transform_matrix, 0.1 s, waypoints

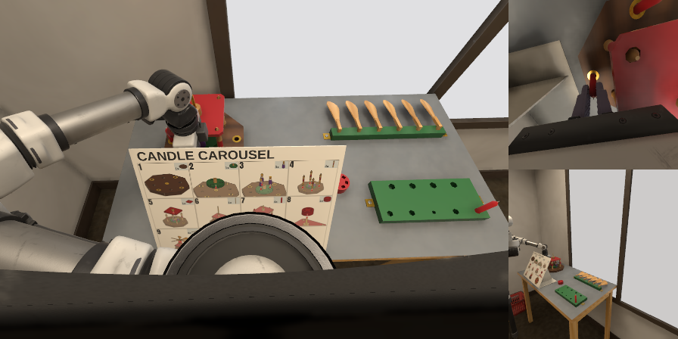R 609 140 96, 0 -3 -100, 100 0 0, 13. Base. Head -2 60. Camera 237 -2 652, 50 -2 -87, -3 -100 0
matrix: 0.001 1.000 0.003 0.609 0.999 -0.001 -0.034 0.140 -0.034 0.003 -0.999 0.096; gripper: 0.013
base: 0.000 0.000 0.000
head: -0.033 1.047

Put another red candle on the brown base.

matrix: 0.002 1.000 0.004 0.608 0.999 -0.002 -0.038 0.140 -0.038 0.004 -0.999 0.092; gripper: 0.000
base: 0.000 0.000 -0.001
head: -0.034 1.040
